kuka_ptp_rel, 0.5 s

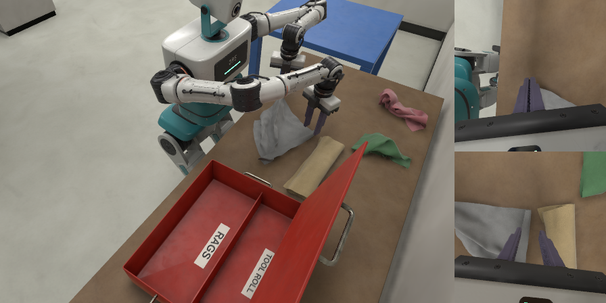R joints 107 -2 -100 67 110 -88 -3, 481 57 75, 0 0 -100, 94 -35 0, 43. L joints 100 55 -81 140 107 -97 17, 279 189 72, 0 1 -100, 94 35 0, 2. Torso joints 287. Base. Camera 704 -803 904, -38 53 -76, 81 59 1

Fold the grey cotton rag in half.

R: PTP_REL {A1 -3.23, A2 -5.80, A3 -0.21, A4 -5.71, A5 -1.97, A6 1.14, A7 -3.49}
R: GRIP(36.2)
L: PTP_REL {A1 0.07, A2 0.36, A3 0.24, A4 0.30, A5 -0.02, A6 0.23, A7 -0.03}
L: GRIP(0.0)
